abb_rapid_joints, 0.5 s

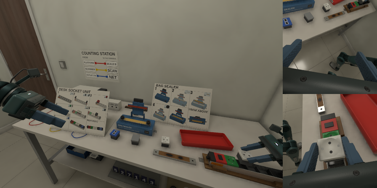R joints 55 80 -76 57 -32 79 -106, 425 -514 111, 29 72 -63, 92 -38 -1, 48. L joints 58 58 -27 102 -68 89 -17, 455 224 342, 15 -74 -66, -88 -40 24, 110. Torso joints 403. Base. Camera 121 -9 565, 91 -8 -41, -9 -100 0
T_ROB_R: MoveAbsJ [55.5,79.8,-75.6,57.5,-31.6,79.4,-106.2], vmax, fine, tool0;
T_ROB_R: g_MoveTo 48.0;
T_ROB_L: MoveAbsJ [58.3,57.7,-27.0,102.1,-68.0,89.5,-17.1], vmax, fine, tool0;
T_ROB_L: g_MoveTo 110.0;
Set_torso [402.6];
Set_base [0.0,0.0,0.0];

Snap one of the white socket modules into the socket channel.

T_ROB_R: MoveAbsJ [52.7,78.5,-76.0,56.3,-30.6,76.8,-109.8], vmax, fine, tool0;
T_ROB_R: g_MoveTo 42.1;
